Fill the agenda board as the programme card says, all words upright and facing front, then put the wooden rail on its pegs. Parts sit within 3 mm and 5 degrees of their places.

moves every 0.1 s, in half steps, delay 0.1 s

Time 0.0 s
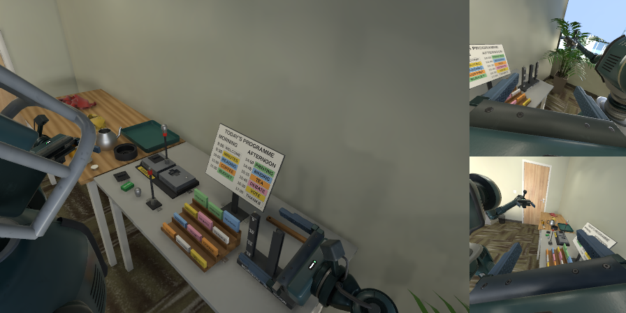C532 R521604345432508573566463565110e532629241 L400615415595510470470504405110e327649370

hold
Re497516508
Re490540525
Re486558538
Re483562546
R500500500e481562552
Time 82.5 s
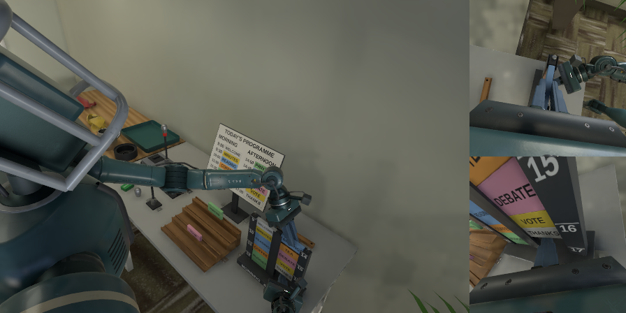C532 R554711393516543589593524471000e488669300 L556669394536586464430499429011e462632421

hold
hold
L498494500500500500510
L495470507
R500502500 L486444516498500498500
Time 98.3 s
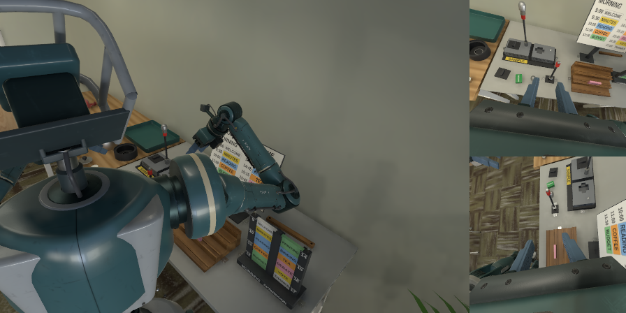C532 R476630456448583520554514583056e545634410 L384644473554568549567499426034e347632376

R609524467497504492500e538512416
R611530465497504490500e531514412
R611534465497502490500e527508411
R611538467495502490500e525502407
R611542467495504490500e524494403
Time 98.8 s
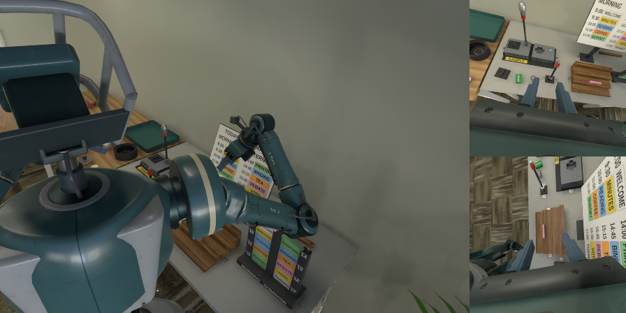C532 R503636447453586519556512582056e554637388 L384644473554568549567499426034e347632376

R609546467497504490500e522484403
R607548467497504490500e519480406
R607552469497502490500e508488419
R604556471497502490500
R600560476497504490500
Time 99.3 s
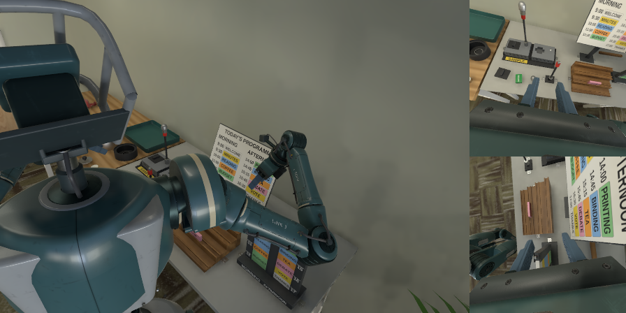C532 R531648439460590517558510581056e559634364 L384644473554568549567499426034e347632376

R596564478497504490500
R595570482497502490500
R591576489497502490500
R584582499497502490500e494510497
R575586506497504490500e495512509
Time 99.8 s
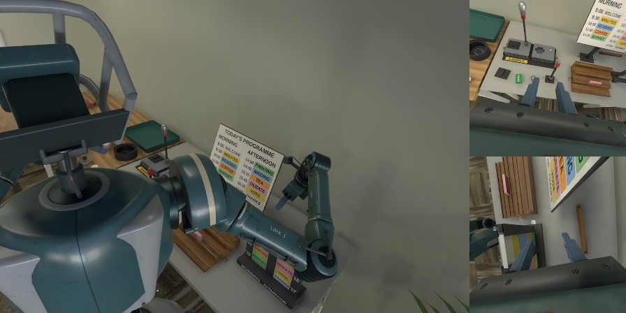C532 R555666434467593516561508579056e557636355 L384644473554568549567500426034e347632376

R564592520497504488500e498510520
R556596533497502488500e499508534
R539598548497502488500
R524594560497502490500
R507590570499502490500e501502568
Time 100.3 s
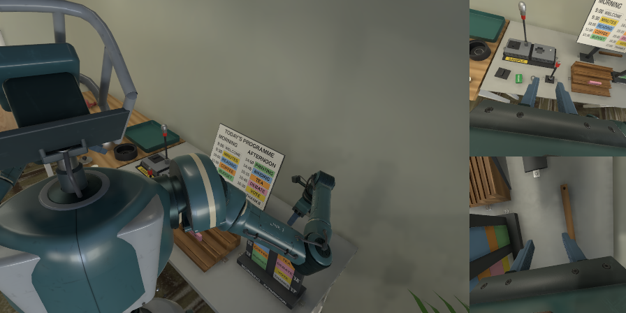C532 R569690441476596513563505578056e556639362 L384644473554568549567500426034e347632376

R494584577499502490500
R482574578499504492500
R477560575499502494500
R480542558500502496500
R488522535
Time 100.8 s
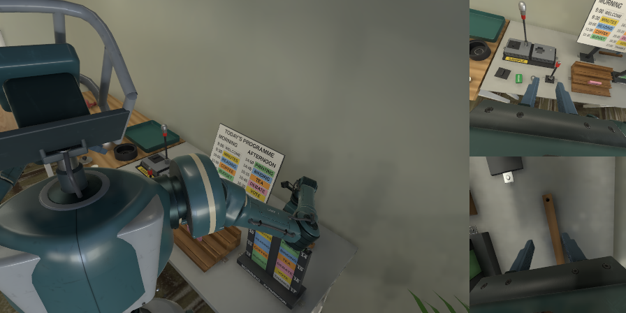C532 R567710460482598511564503577056e554640382 L384644473554568549567500426034e347632376

R493510515502500498500
hold
hold
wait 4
R498500502
hold
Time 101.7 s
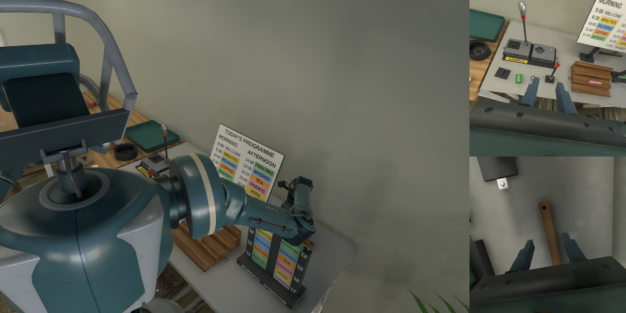C532 R566712463484598512564501576056e552641386 L384644473554568549567500426034e347632376

hold
hold
R493516511
R486534522498502500486
R484542522
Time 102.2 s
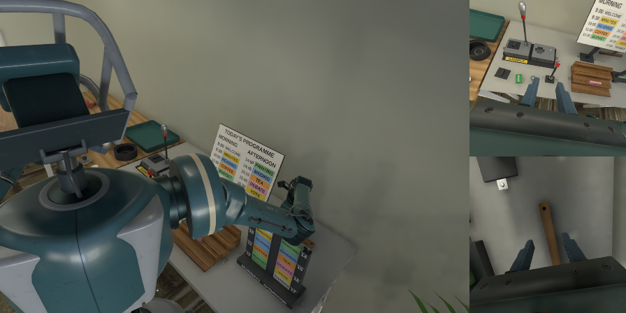C532 R566713464484598512564501576056e552641388 L384644473554568549567500426034e347632376

R489540515500500498500
R494534505
R498524500
R500512500
hold
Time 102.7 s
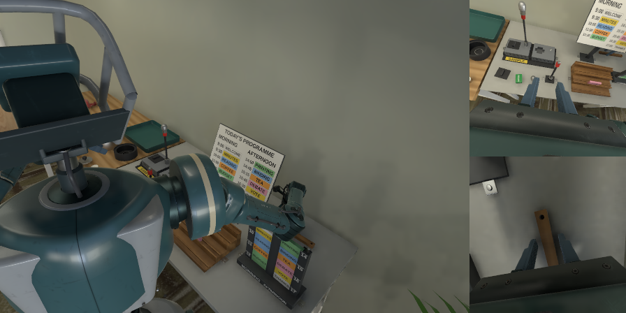C532 R564722467484598511565501576042e547645393 L384644473554568549567500426034e347632376

hold
R500500500500500500460
R500500500500500500460
R500500500500500500460
hold
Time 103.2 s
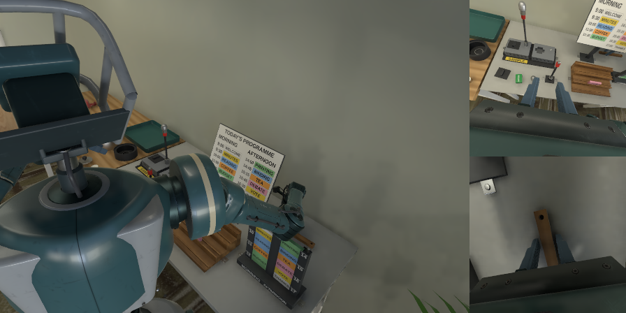C532 R564723467484598511565501576028e547645394 L384644473554568549567500426034e347632376

hold
hold
R502496498
R507474489
R516448476e526484461
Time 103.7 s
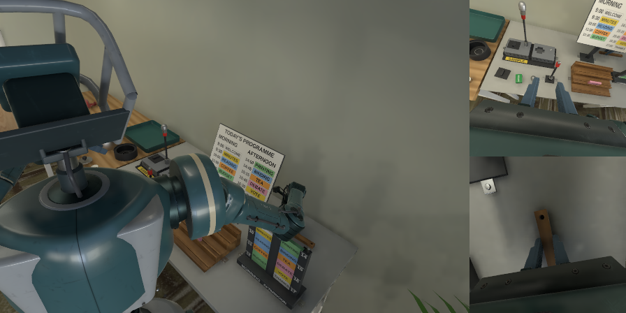C532 R564721466484598512565501576021e548644392 L384644473554568549567499426034e347632376

R528432457500502500500e536476440
R534424438e539472426
R531420430e536472420
R523418431500502500500e526476421
R513416430e518480422
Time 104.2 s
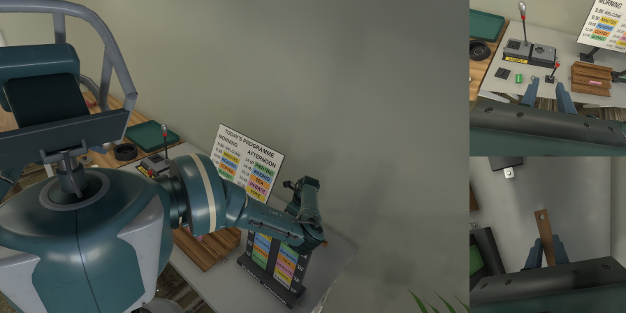C532 R570703453485598512566501576021e556639377 L384644473554568549567499426034e347632376

R501414432498502502500
R487416433498502502500
R474416438
R460416442500502500500
R451418449500504502500
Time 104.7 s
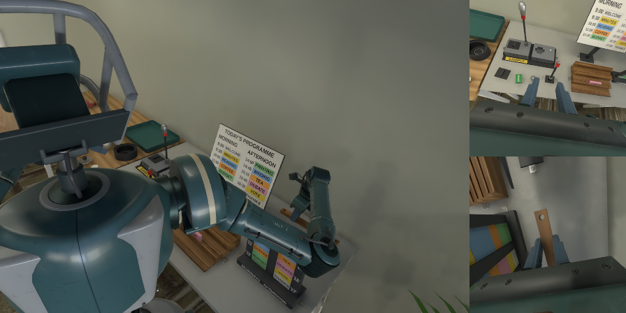C532 R567681436485598512567501574021e558634358 L384644473554568549567499426034e347632376

R441422454
R436426460498502502500
R434430466
R439438474500502502500
R456456482
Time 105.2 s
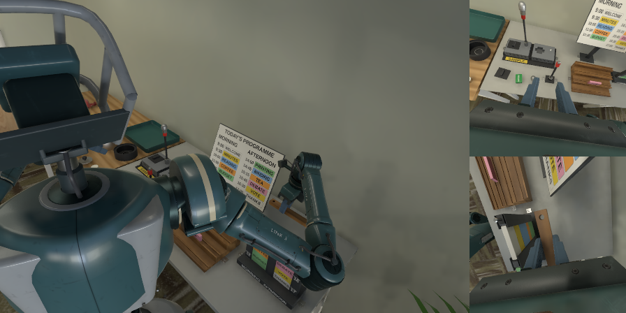C532 R552661426485598513568501573021e557632348 L384644473554568549567499426034e347632376

R475474490498502502500
R489488495
hold
hold
hold
hold
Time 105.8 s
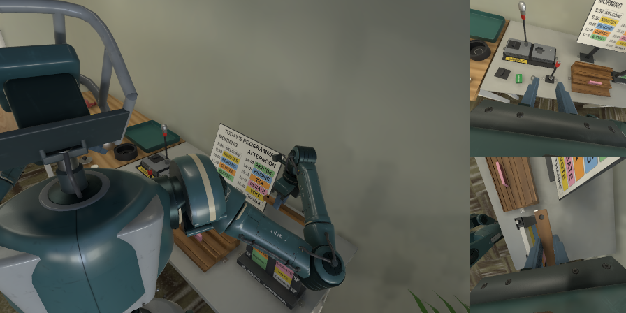C532 R547656424484598512569502572021e557632347 L384644473554568549567500426034e347632376

R487502489
R471504475
R464504465
R464504463
R467506467500500498500
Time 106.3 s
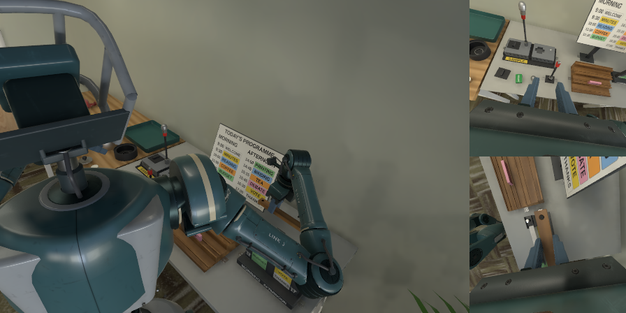C532 R542657419485598513569501572021e555633343 L384644473554568549567500426034e347632376

R469508469
R478512480
R489516491
R498516498
R500514500
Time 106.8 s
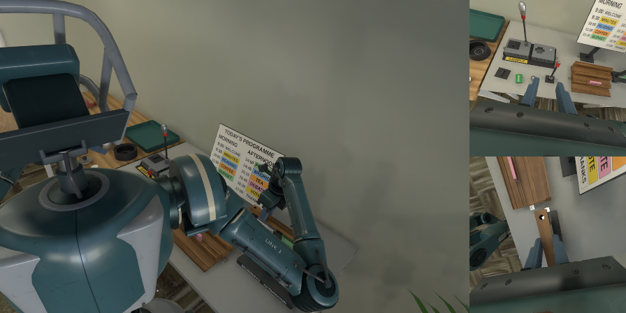C532 R536660413485598513569501572021e551635337 L384644473554568549567500426034e347632376

R500508500
R500508502
R500508502500500502500
hold
R500506502
R500500502500498502500
R502494502
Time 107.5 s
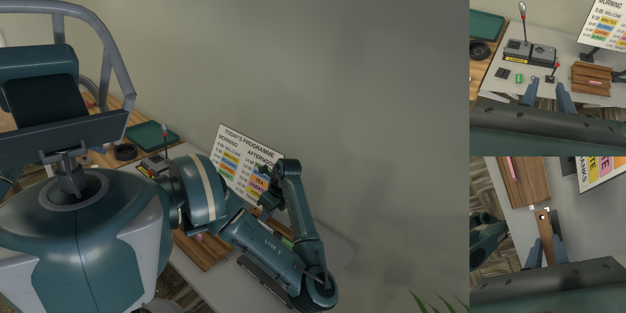C532 R536661413486598513569501572021e551635337 L384644473554568549567500426034e347632376

R502492502
R500494500
R500502500
R500506500
R500510500
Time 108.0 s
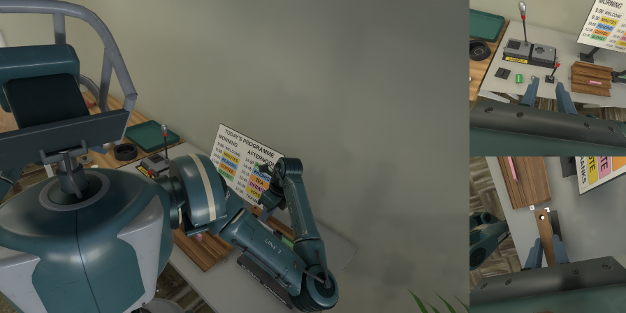C532 R536660413485598513569501573021e551635337 L384644473554568549567500426034e347632376

R500508500
R500506500
hold
hold
hold
R500510500
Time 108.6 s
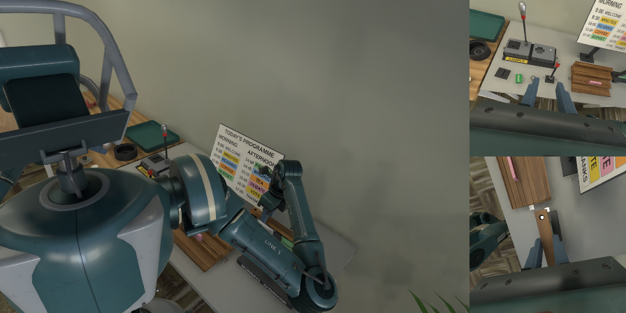C532 R536662413485598513569501572021e550636336 L384644473554568549567500426034e347632376

R500518500500500500521
R500516500
hold
hold
R500494500502500500500
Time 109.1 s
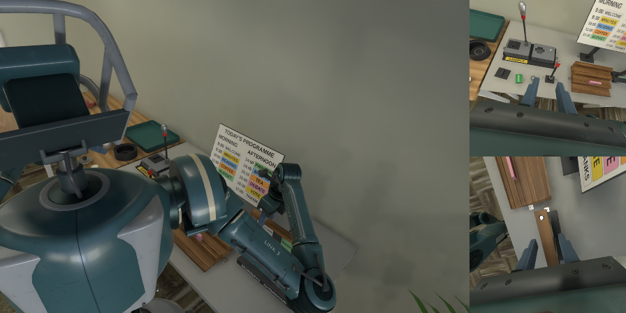C532 R536664413485598513569501573042e549636336 L384644473554568549567500426034e347632376

R500468500507500505500e494508501
R500438500513500513500
R500418500522500516500
R500412502528500517500
R502414502530500515500
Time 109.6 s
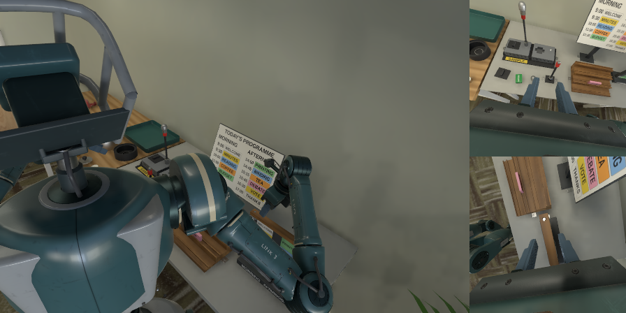C532 R536651413477594525569498572042e548638335 L384644473554568549567499426034e347632376

R504424502527500513500
R502444500521500510500
R502466500515500507500
R500484502
R500494502502500502500
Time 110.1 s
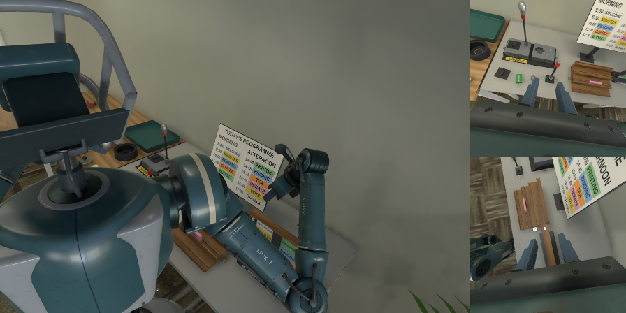C532 R537636413469585542569490571042e546641336 L384644473554568549567499426034e347632376

hold
hold
hold
hold
hold
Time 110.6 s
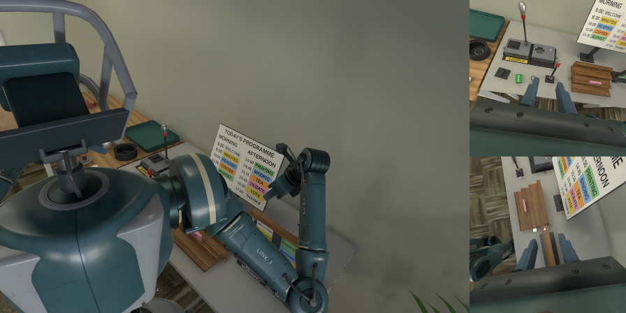C532 R537635414468585542569490571042e546641336 L384644473554568549567500426034e347632376

hold
hold
hold
hold
hold
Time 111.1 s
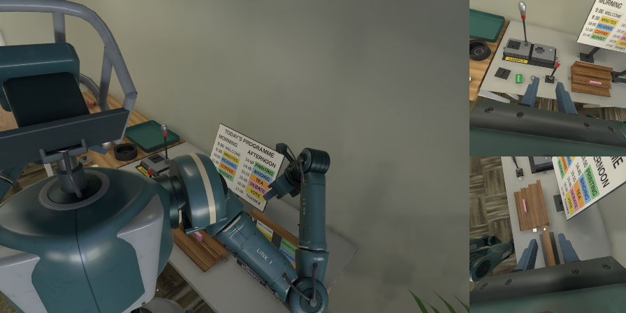C532 R537635414468585542569490571042e546641336 L384644473554568549567500426034e347632376

done
